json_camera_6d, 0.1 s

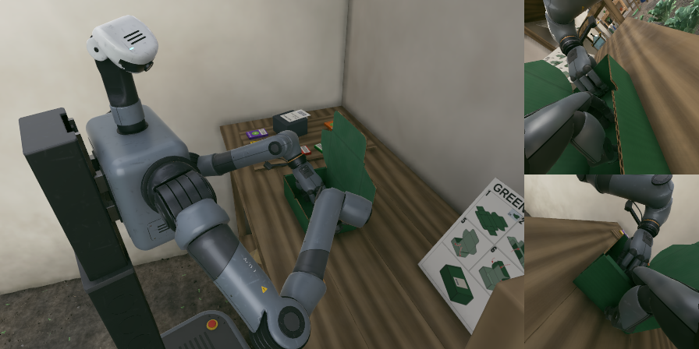R 217 164 1083, 20 70 68, -31 -62 72, 3, tips 17 40 121, 25 60 124, 6 60 124, -14 60 120. L 166 95 1198, 25 76 60, -51 -42 75, 40, tips 16 -18 123, 26 -75 125, 6 -74 124, -15 -75 121. Base. Camera 1613, -6 -82 -57
{"right": {"position": [0.217, 0.164, 1.083], "rotation": [-0.930, 0.357, -0.090, -0.307, -0.617, 0.725], "gripper": 0.003, "thumb": [0.017, 0.040, 0.121], "index": [0.025, 0.060, 0.124], "middle": [0.006, 0.060, 0.124], "ring": [-0.014, 0.060, 0.120]}, "left": {"position": [0.166, 0.095, 1.198], "rotation": [-0.823, 0.495, -0.279, -0.509, -0.423, 0.750], "gripper": 0.040, "thumb": [0.016, -0.018, 0.123], "index": [0.026, -0.075, 0.125], "middle": [0.006, -0.074, 0.124], "ring": [-0.015, -0.075, 0.121]}, "base": [0.000, 0.000, 0.000]}

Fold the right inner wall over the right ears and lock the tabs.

{"right": {"position": [0.217, 0.164, 1.087], "rotation": [-0.931, 0.352, -0.091, -0.276, -0.520, 0.809], "gripper": 0.000, "thumb": [0.021, 0.062, 0.111], "index": [0.024, 0.044, 0.117], "middle": [0.006, 0.051, 0.119], "ring": [-0.014, 0.056, 0.119]}, "left": {"position": [0.165, 0.101, 1.202], "rotation": [-0.824, 0.490, -0.286, -0.508, -0.412, 0.757], "gripper": 0.025, "thumb": [0.022, -0.025, 0.123], "index": [0.026, -0.075, 0.125], "middle": [0.006, -0.074, 0.124], "ring": [-0.015, -0.075, 0.121]}, "base": [0.000, 0.000, -0.001]}
